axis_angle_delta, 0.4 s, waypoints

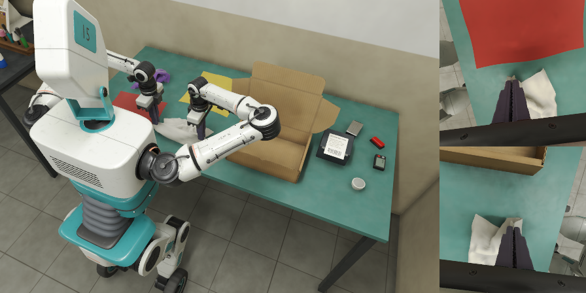R 372 -178 65, 0 0 -100, -100 -1 0, 2. L 371 40 65, 0 0 -100, 100 1 0, 2. Base. Camera -360 -579 1018, 58 25 -77, 40 -91 1

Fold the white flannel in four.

right position: 2.0 0.0 -1.9; rotation: 0.17 -0.90 0.40 0.2; gripper: 0.0
left position: 2.0 0.0 -1.9; rotation: -0.74 -0.66 -0.10 0.1; gripper: 0.0
base: 0.0 0.0 0.0
